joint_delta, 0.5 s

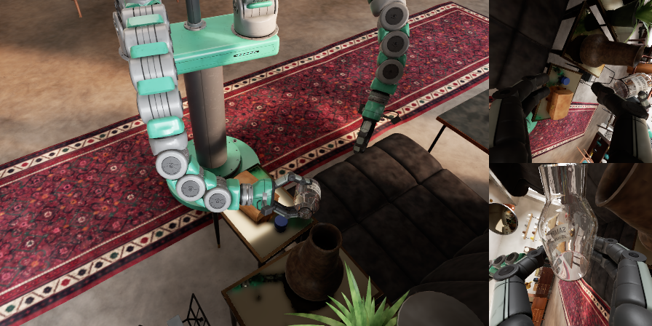R joints -6 27 7 17 95 26 5, 775 82 756, 29 95 -11, 35 -21 -91, 61, tips 0 -41 145, 12 37 147, -12 38 146. L joints -3 15 37 21 -12 12 82, 659 332 741, 41 -47 -78, 50 -61 62, 64, tips 0 41 145, 12 -40 146, -12 -40 147. Camera 1225 -257 1511, -62 23 -75, 34 94 0

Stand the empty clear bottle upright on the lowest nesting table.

R498497526515459483235485t500529493i500474494m500474494 L500500500500500500500501t500501500i500500500m500500500
